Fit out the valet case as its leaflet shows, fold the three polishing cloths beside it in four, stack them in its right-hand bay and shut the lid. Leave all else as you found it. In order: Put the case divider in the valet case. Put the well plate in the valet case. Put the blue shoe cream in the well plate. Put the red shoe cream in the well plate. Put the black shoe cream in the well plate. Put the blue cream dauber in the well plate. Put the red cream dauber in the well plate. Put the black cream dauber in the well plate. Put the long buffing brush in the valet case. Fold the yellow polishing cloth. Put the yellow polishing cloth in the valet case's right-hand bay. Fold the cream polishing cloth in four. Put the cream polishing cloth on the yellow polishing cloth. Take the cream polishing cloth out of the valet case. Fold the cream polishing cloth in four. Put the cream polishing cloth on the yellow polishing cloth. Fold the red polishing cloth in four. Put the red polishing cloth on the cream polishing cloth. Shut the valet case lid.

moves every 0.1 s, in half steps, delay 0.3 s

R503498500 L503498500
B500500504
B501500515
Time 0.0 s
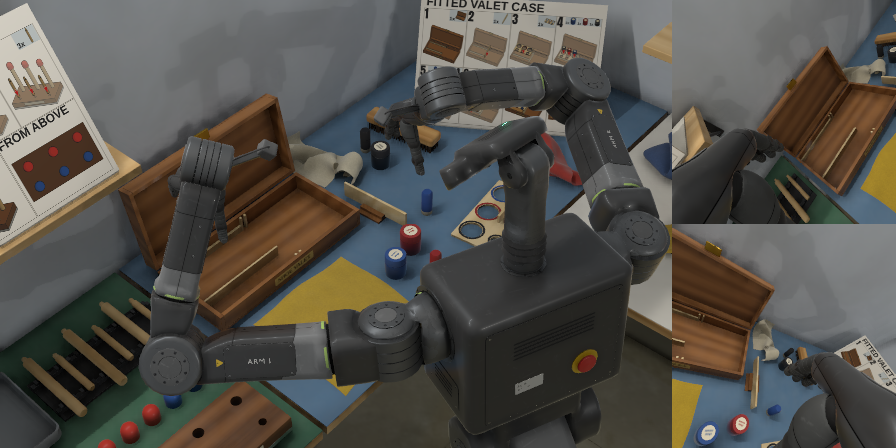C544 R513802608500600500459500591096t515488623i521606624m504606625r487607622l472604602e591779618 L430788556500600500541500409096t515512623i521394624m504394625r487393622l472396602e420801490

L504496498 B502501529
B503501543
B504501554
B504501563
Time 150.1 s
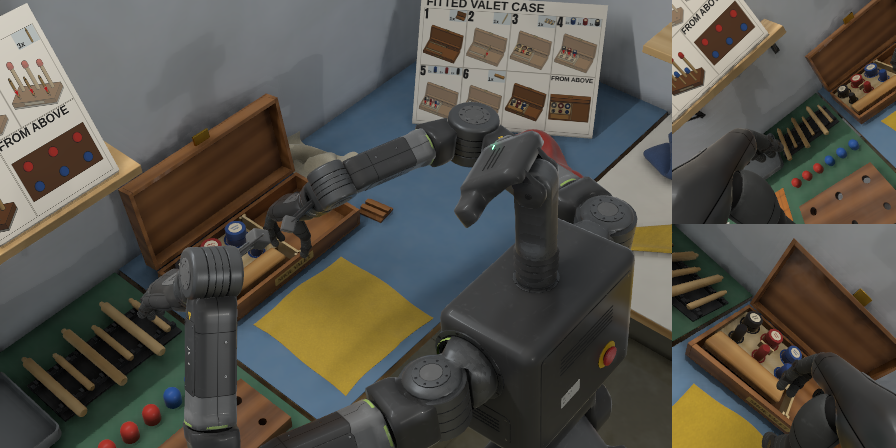C544 R458842590501600500421501562049t515514624i524579626m506578625r490540566l479539559e546799615 L427788496501600500573499432096t515512623i521394624m504394625r487393622l472396602e445801431

hold
hold
hold
Lr500504501
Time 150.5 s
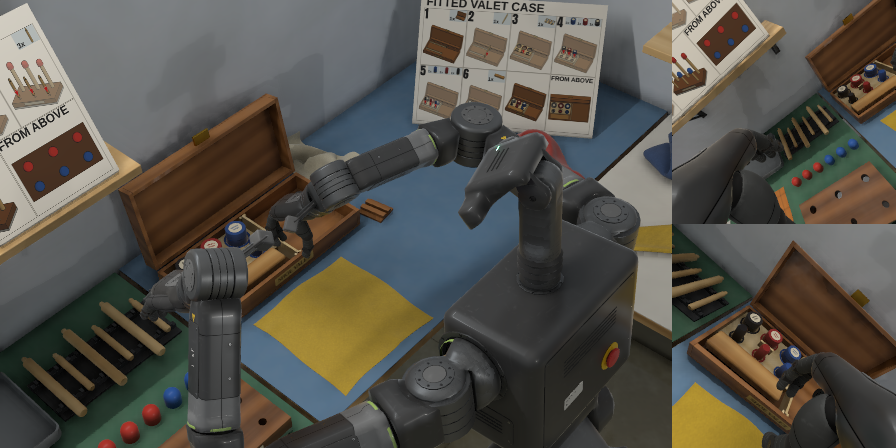C544 R458841589500600500421500562049t515514624i524579626m506578625r490540566l479539559e546799615 L428788495500600500573500432096t515512623i521394624m504394625r487393622l472396602e445801431

Li501500500m501500500r500524499l501512505
Li502500500m502500500r501557481l505543504
Li502500500r502559455l507562480
Lr502537451l505549456
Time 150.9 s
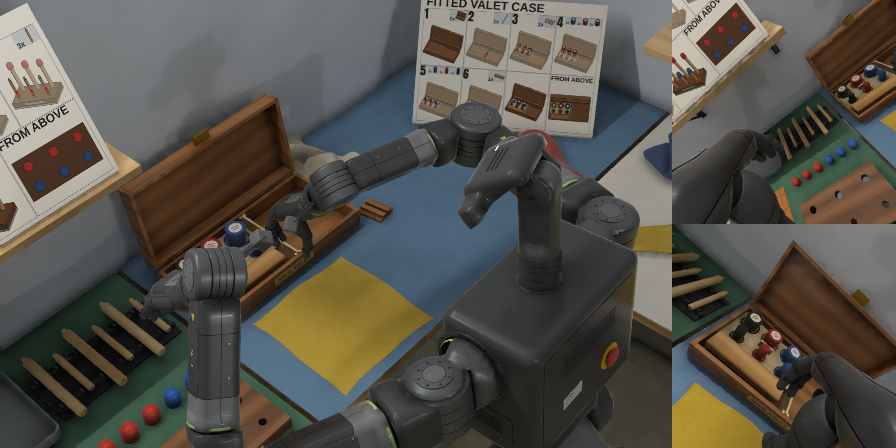C544 R458841589501600500421500562049t515514624i524579626m506578625r490540566l479539559e546799615 L428788495500600500573500432096t515512623i521394624m504394625r487394622l472396602e445801431

Ll503521459
hold
Lr501500498l500499492
R504498501500498500500t500497500i500503500m500504500 L505500504500502500500t500497501i500507501m500504500r501499496l500499495
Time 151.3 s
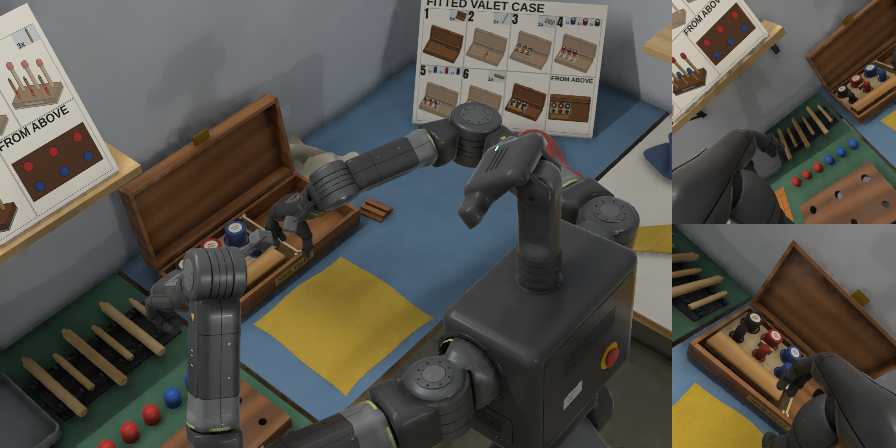C544 R458841589501600500421500562049t515514624i524579626m506578625r490540566l479539559e546799615 L428788495500600500573500432096t515512623i523394624m506394625r489460581l478460584e445801431

R510498497500494500500 L507506513500506500500t500491501i500512501m500509500e505496491
R516500492500488500500 L510516526500514500500t500489501i501514500m500512500e508496483
R523500490500482500500 L513526538500520500500t500488500i501512500m500512500e508496483
R528500487499478502500 L517536549500526500500t500489500i500511500m500512500e503504492
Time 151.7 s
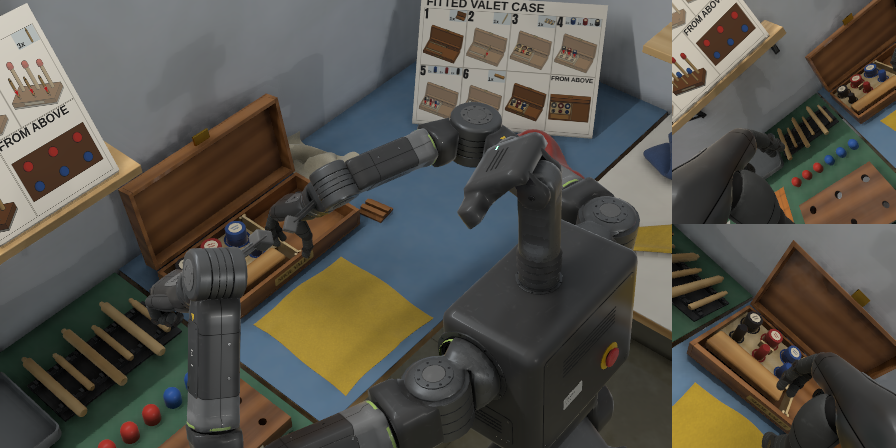C544 R458841589501600500421500561050t515514624i524579626m506579625r490540566l479539559e546799615 L428788495501600500573500432096t515512623i523397625m506395625r490460569l479461561e445801431

R534500486499474502500 L520540559502532501500t500488500i500506500m500512500
R535502484500470500500 L521544564502534501500t500493500i500504500m500505500
R535502484500468500500 L522548566500534500500t500495500i500502500m500504500
R535502484500470500500 L521548564500534500500t500497500i500503500r500500499
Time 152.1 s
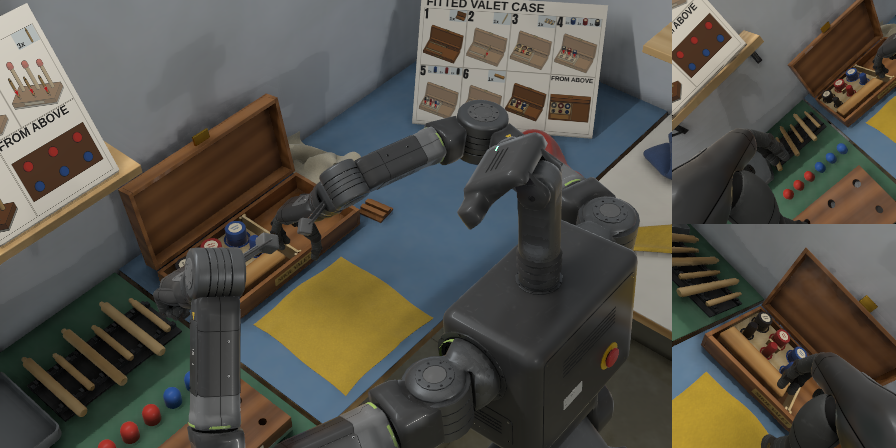C544 R462842587500600500414500551055t515512624i524581626m506582625r490540566l479539559e550800618 L430794503501600500563499422070t515497624i524414625m506410625r490460567l479461559e446800429

R536500483500470500500 L521546564502536501500t500501500i500501500m500501500
R538500481500470500500 L521546567502536501500t500499500
R536502483498470499500 L521546564500534500500m501501500
R535502484498470499500 L521546564500534500500t500499500
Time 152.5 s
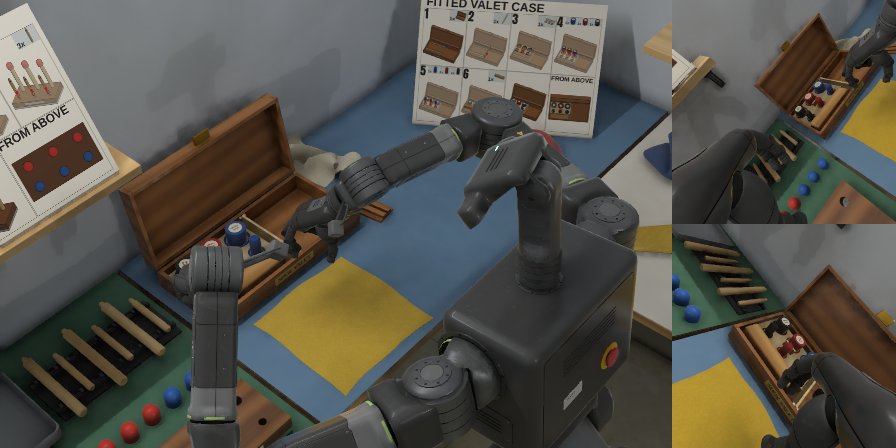C544 R469842584500600500405500532055t515512624i524581626m506582625r490540566l479539559e557801622 L434804516500600500542499409056t515489624i524418625m506417625r490460567l479461559e443805434

R535502484499470502500e531500512 L521546564500536500500
R536502483499470502500 L522546566502536501500e493538558
R535504482500470500500 L522546566502534501500
R533508478498470499500 L522546566500534500500
